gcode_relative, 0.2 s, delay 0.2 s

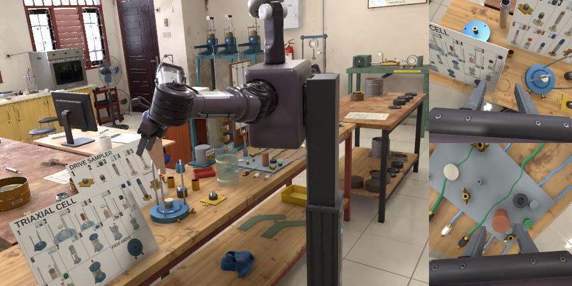R 284 -621 121, 4 -6 -100, -86 -50 0, 50. L 456 244 375, 50 0 -87, 0 -100 0, 50. Base. Camera -287 1324 759, 39 -88 -28, -92 -38 -8

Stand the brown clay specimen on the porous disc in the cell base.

T1 G91 G1 X-0.3 Y-0.2 Z-0.7
